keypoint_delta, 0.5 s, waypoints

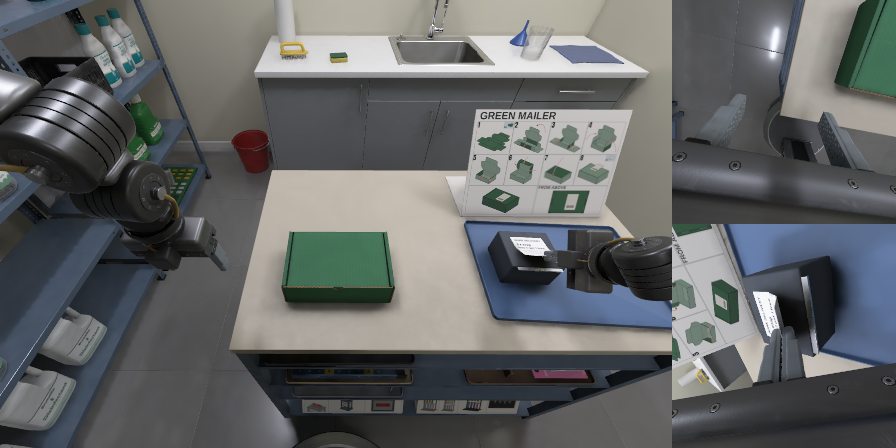R 467 515 369, 4 76 65, -5 65 -76, 0. L -245 430 293, 1 98 18, 100 0 -2, 80. Base. Head 0 48. Camera 1522, 0 74 67, 100 0 0

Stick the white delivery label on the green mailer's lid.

R501448522501501499501501499 L500500500 B500500500
